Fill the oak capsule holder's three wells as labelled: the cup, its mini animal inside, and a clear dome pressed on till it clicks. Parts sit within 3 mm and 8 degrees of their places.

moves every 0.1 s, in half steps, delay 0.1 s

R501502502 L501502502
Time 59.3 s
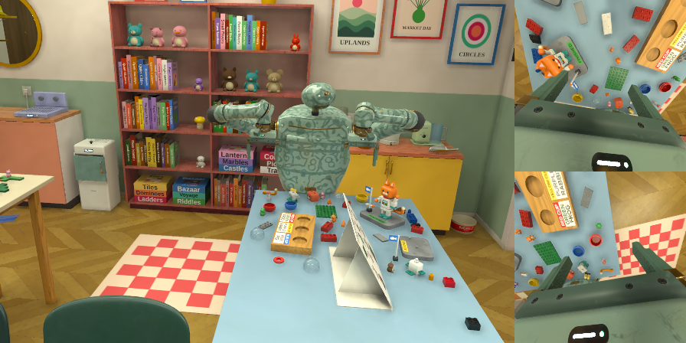C519 R509635682500600500401500511110e455596727 L611633663500600500400500510110e675593695

hold
R502502501499502498500
R507504502501504496500
R512506505502506493500
R517506508504510491500e502498499
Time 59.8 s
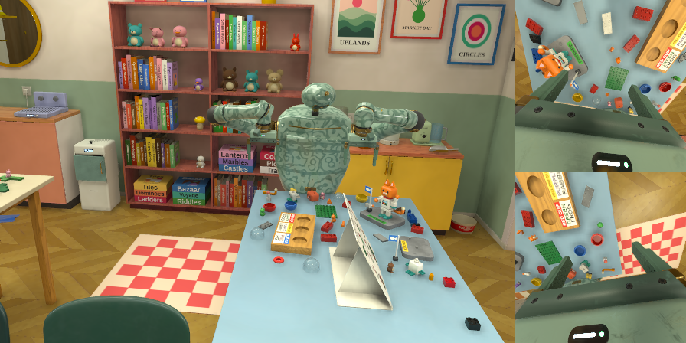C519 R510636682503600501401502514110e454597726 L611633663500600500400500510110e675593695

R521506508505512488500e501496502
R527506509506516486500
R532508511509518481500e498504501
R537508512512522478500e498504501
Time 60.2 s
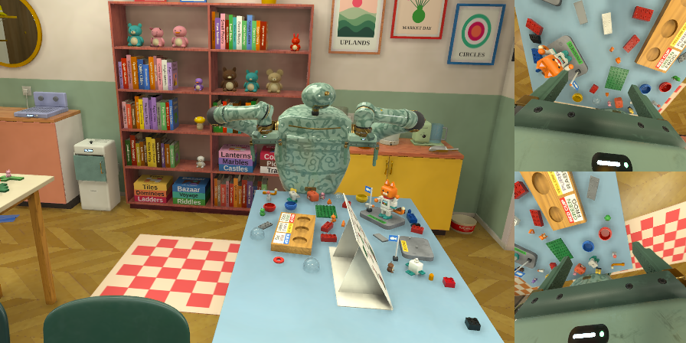C519 R516637684514599505404512525110e454598726 L611633663500600500400500510110e675593695

R544504514514526475500e499506498
R549500517518530474500e498508499
R553496518521534471500e496508501
R557492517525538470500e496508501
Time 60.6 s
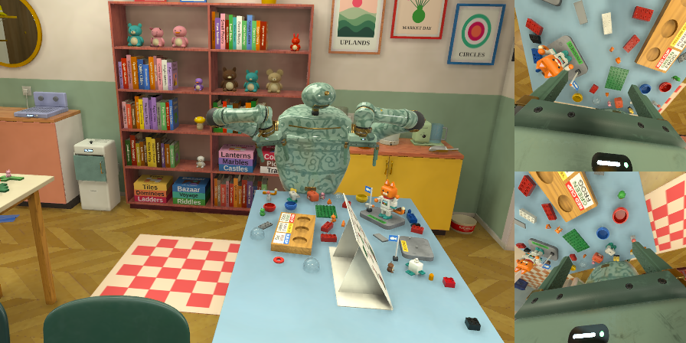C519 R524637686531594511413523544110e454599726 L611633663500600500400500510110e675592695

R559486518530540466500e494514502
R563478517538544464500e492516502
R565468515546548464500e492516502
R564458513552552462500e497512503
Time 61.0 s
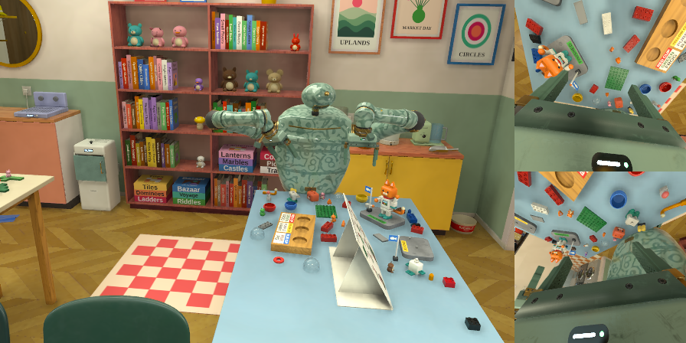C519 R539632690560577520443525578110e453603726 L611633663500600500400500510110e675592695

R562452507560554462500e494514500
R558444498568554462500e496516499
R551438489578554461500e496518499
R543432481586554461500e493516504
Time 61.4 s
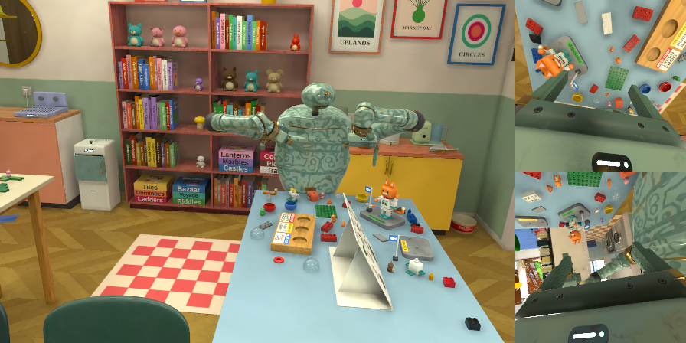C519 R551622690583551521478497597110e452605726 L611633663500600500400500510110e675593695

R533428470595554460500
R523430456601552460500
R512436442609548458500
R498444430616546456500
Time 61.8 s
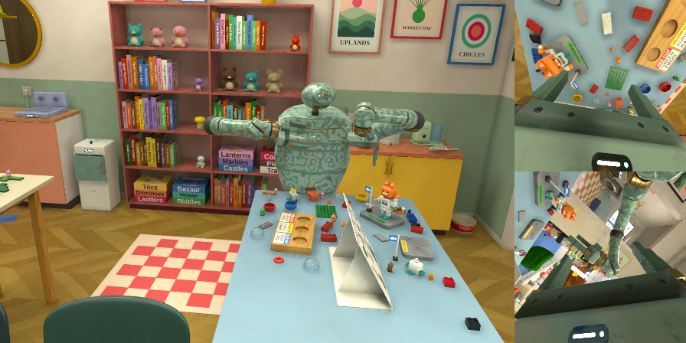C519 R557607682599513507503434575110e450609727 L611633663500600500400500510110e675593695

R485454419622542454500
R473468412625540451500
R462480411625538449500
R454488420613538453500
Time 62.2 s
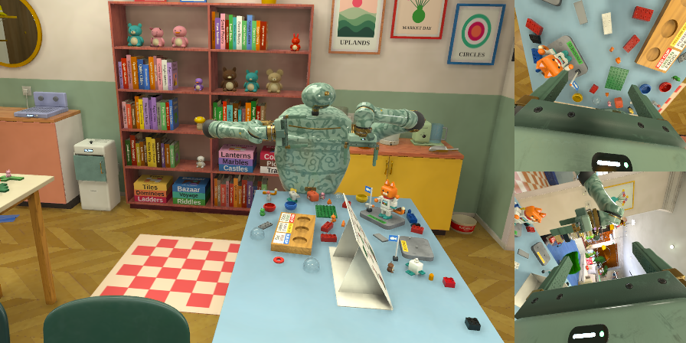C519 R553598665596486475485401494110e449613728 L611633663500600500400500510110e675593695

R449494431598538457500
R446504436588542464500
R446520436585544471500e498474513
R446540436584544474500e501480504
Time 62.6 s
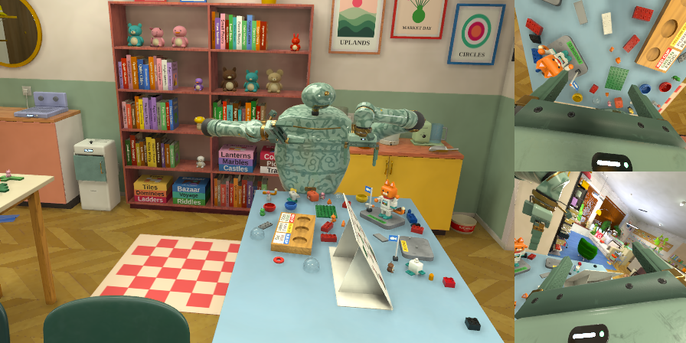C519 R542597649579490439448436443110e447613731 L611633663500600500400500510110e675593695

R452560447583544478500e508486491
R454570463582544481500e507490490
R460576483580542483500e509490487
R463578502579538486500e511486487
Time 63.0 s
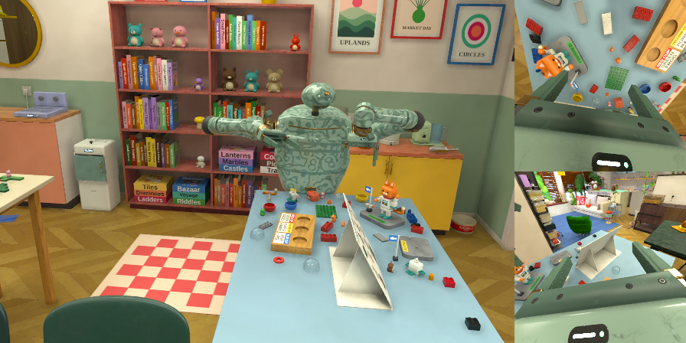C519 R531612639555528421419492441110e448610730 L611633663500600500400500510110e675593695

R466576520576536489500e509486489
R469572536571536494500e509486489
R473566550566532498500e509490489
R475558557563528501500e513488486
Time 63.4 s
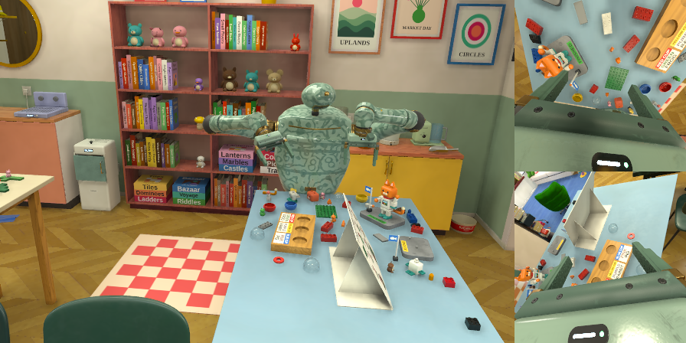C519 R525625644540560431409521465110e449608729 L611633663500600500400500510110e675593695

R477550563560524506500e513486486
R478540567555522509500e511490487
R480530566549518511500e507494490
R477522563543516513500e509492489
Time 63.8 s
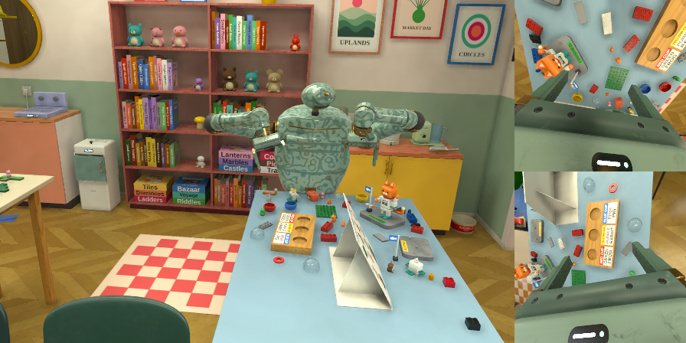C519 R519635660526588460404526495110e451607726 L611633663500600500400500510110e675593695

R477514559537512514500e509492489
R479510556533510513500e508492491
R479506550529506514500e510488491
R481500543525504514500e507490494
